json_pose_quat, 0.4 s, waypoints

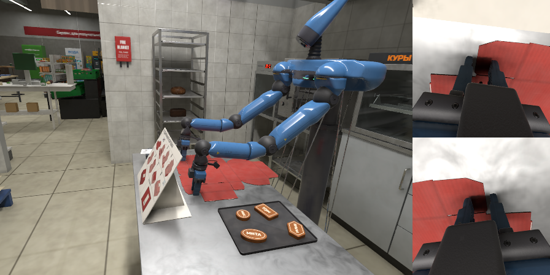R 715 -180 816, 11 11 -99, 3 -99 -11, 30. L 704 224 816, 11 -10 -99, 3 -99 11, 29. Base. Camera 890 1221 1398, -21 -93 -30, -98 21 4
{"right": {"position": [0.715, -0.180, 0.816], "rotation": [0.054, -0.997, -0.013, -0.058], "gripper": 0.030}, "left": {"position": [0.704, 0.224, 0.816], "rotation": [0.053, 0.997, 0.020, 0.054], "gripper": 0.029}, "base": [0.000, 0.000, 0.000]}

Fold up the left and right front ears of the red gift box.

{"right": {"position": [0.715, -0.173, 0.814], "rotation": [0.054, -0.997, -0.013, -0.053]}, "left": {"position": [0.704, 0.218, 0.813], "rotation": [0.054, 0.997, 0.021, 0.051], "gripper": 0.030}, "base": [0.000, 0.000, -0.001]}
